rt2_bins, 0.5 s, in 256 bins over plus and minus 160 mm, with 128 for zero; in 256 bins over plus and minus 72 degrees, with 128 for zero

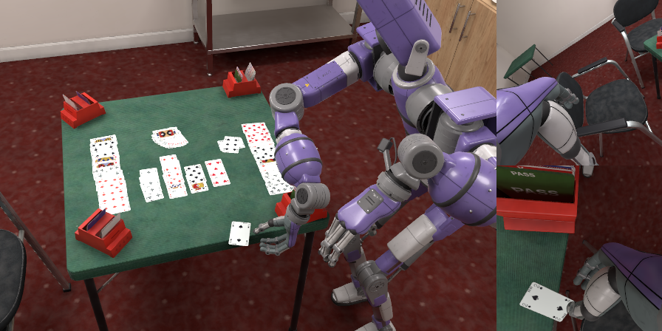R 501 71 25, 82 -33 -47, -40 27 -88, 29, tips 15 25 125, 21 68 125, 4 69 125, -12 69 122. L 439 389 362, 0 0 -100, -98 -21 0, 96, tips 15 12 123, 21 -106 124, 4 -106 125, -13 -107 122. Camera 835 935 1131, -23 -70 -67, -96 28 3

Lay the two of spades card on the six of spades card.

0 128 130 115 128 128 129 179 128 128 128 128 128 128 128 128 128 128 128 128 128 128 128 128 128 128 0 128 128 128 128 128 128 128 128 128 128 128 128
